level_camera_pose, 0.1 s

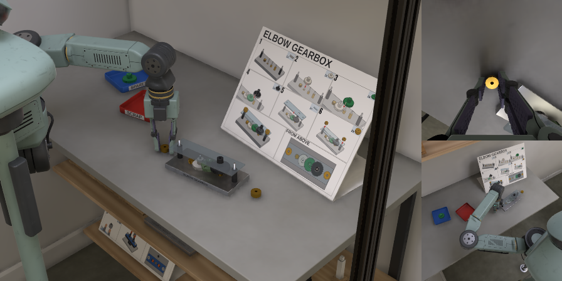R -138 957 1426, 0 100 0, 100 0 -6, 25. Base. Camera 981, -1 55 83, 100 2 0
R466739607500600500600500494025 B500500500

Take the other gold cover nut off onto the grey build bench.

R466739607500600500594500465038
